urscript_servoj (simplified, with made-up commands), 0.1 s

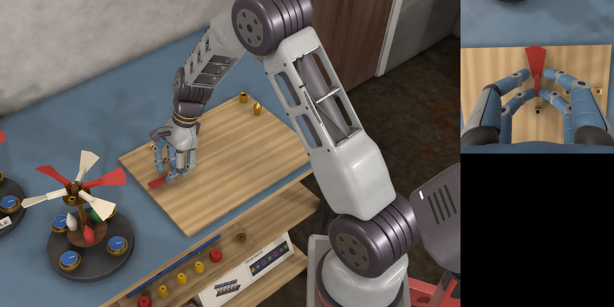R joints 43 38 109 33 37 -26, 739 -301 845, 23 23 -94, 71 -70 0, 22, tips 19 -19 147, 18 19 147, -18 10 144, -18 -11 143. Torso joints 390. Camera 484 620 1906, 8 -68 -73, -99 -12 0
servoj([0.7435, 0.6713, 1.9014, 0.5832, 0.6404, -0.4486])
rq_move(211)
set_thumb([0.019, -0.019, 0.147])
set_index([0.018, 0.019, 0.147])
set_middle([-0.018, 0.010, 0.144])
set_ring([-0.018, -0.011, 0.143])
set_torso([0.390])

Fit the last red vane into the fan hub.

servoj([0.7435, 0.6655, 1.9013, 0.5788, 0.6452, -0.4431])
rq_move(210)
set_thumb([0.019, -0.020, 0.147])
set_middle([-0.018, -0.004, 0.137])
set_ring([-0.018, 0.004, 0.137])
